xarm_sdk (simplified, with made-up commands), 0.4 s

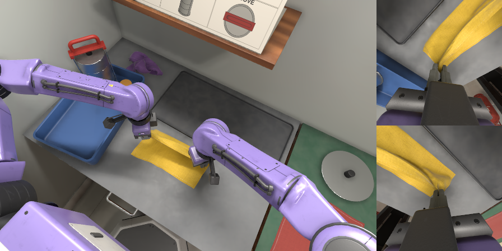R 446 -24 91, 0 0 -100, 79 -61 0, 2. L 416 189 111, 0 1 -100, -75 -66 0, 10. Base. Camera 219 -79 798, 40 22 -89, 55 -84 4
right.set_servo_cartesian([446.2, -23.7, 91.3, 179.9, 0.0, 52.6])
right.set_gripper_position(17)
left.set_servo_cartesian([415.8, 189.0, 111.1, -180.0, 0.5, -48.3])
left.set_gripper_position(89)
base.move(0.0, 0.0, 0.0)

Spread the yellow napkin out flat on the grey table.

right.set_servo_cartesian([420.3, -21.4, 68.7, 180.0, 0.1, 52.6])
right.set_gripper_position(0)
left.set_servo_cartesian([385.1, 191.0, 81.6, -180.0, 0.5, -48.4])
left.set_gripper_position(59)
